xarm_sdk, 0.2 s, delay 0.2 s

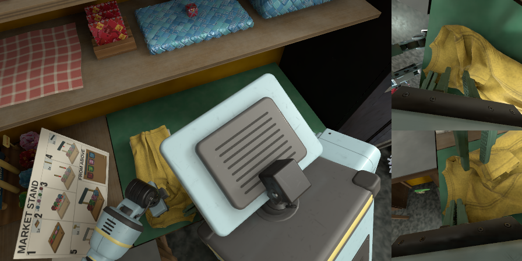R 332 120 18, 29 65 -70, 92 -40 2, 4. L 407 163 61, -5 -20 -98, 97 -24 0, 28. Base. Camera 127 216 980, 40 -33 -86, -70 -72 -4
right.set_servo_cartesian([331.8, 120.3, 17.9, 178.8, -45.2, 67.3])
right.set_gripper_position(31)
left.set_servo_cartesian([407.5, 163.0, 60.6, -179.8, 12.1, 76.3])
left.set_gripper_position(215)
base.move(0.0, 0.0, 0.0)

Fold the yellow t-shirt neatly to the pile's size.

right.set_servo_cartesian([332.2, 120.5, 17.0, 178.7, -44.9, 67.3])
right.set_gripper_position(54)
left.set_servo_cartesian([410.4, 165.4, 58.7, -180.2, 11.1, 78.5])
